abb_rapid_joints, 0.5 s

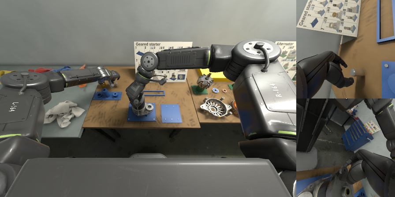R joints 95 19 -103 99 128 -58 -71, 382 58 214, 2 5 -100, -71 71 2, 12, tips 13 22 104, 12 57 105, 5 37 55, -8 35 49, -18 35 45. L joints 82 38 -115 71 57 -24 16, 665 253 67, 23 29 -93, -79 62 0, 21, tips 13 -16 104, 13 -63 106, 5 -37 63, -8 -34 56, -18 -33 50. Torso joints 749. Base. Head 0 56. Camera 126 1 627, 56 0 -83, 0 -100 0
T_ROB_R: MoveAbsJ [95.2,19.4,-103.1,99.1,128.5,-57.7,-71.1], vmax, fine, tool0;
T_ROB_R: g_MoveTo 12.1;
T_ROB_R: Set_thumb [12.6,22.1,104.4];
T_ROB_R: Set_index [12.4,56.5,105.2];
T_ROB_R: Set_middle [5.5,37.1,55.3];
T_ROB_R: Set_ring [-8.4,35.2,49.3];
T_ROB_R: Set_little [-18.2,34.5,45.1];
T_ROB_L: MoveAbsJ [82.0,38.5,-114.7,70.5,57.3,-23.5,16.1], vmax, fine, tool0;
T_ROB_L: g_MoveTo 21.0;
T_ROB_L: Set_thumb [12.6,-16.3,104.1];
T_ROB_L: Set_index [12.8,-62.8,105.7];
T_ROB_L: Set_middle [5.5,-36.9,62.7];
T_ROB_L: Set_ring [-8.5,-34.2,55.8];
T_ROB_L: Set_little [-18.2,-32.7,50.4];
Set_torso [749.1];
Set_base [0.0,0.0,0.0];
Set_head [0.0,56.1];

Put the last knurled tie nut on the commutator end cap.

T_ROB_R: MoveAbsJ [94.4,19.2,-103.4,98.7,127.8,-57.3,-71.5], vmax, fine, tool0;
T_ROB_R: g_MoveTo 0.0;
T_ROB_R: Set_thumb [12.5,31.9,102.3];
T_ROB_R: Set_index [14.5,47.0,103.1];
T_ROB_R: Set_middle [5.5,37.1,54.3];
T_ROB_R: Set_ring [-8.3,36.2,48.3];
T_ROB_R: Set_little [-17.4,34.6,44.4];
T_ROB_L: MoveAbsJ [82.0,38.4,-114.7,70.4,57.4,-23.5,16.0], vmax, fine, tool0;
T_ROB_L: g_MoveTo 20.5;
T_ROB_L: Set_thumb [12.5,-16.1,103.8];
T_ROB_L: Set_index [12.8,-62.6,105.7];
T_ROB_L: Set_middle [5.5,-36.9,63.0];
T_ROB_L: Set_ring [-8.5,-34.3,55.9];
T_ROB_L: Set_little [-18.0,-32.7,50.4];
Set_base [0.1,0.1,0.0];
Set_head [0.1,55.9];
